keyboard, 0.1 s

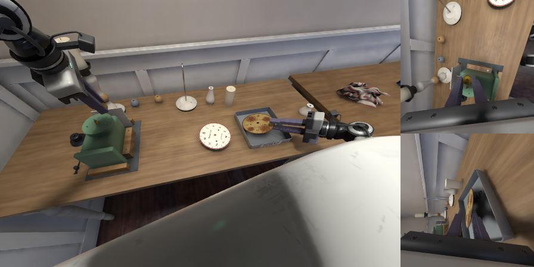R 335 471 396, -76 41 50, 34 91 -22, 27. L -317 293 322, -10 95 29, 47 30 -83, 25. Base. Head -22 54. Camera 534, 0 81 59, 100 0 0

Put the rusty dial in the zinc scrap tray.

R> f4 s1 k1 l2 L> x25
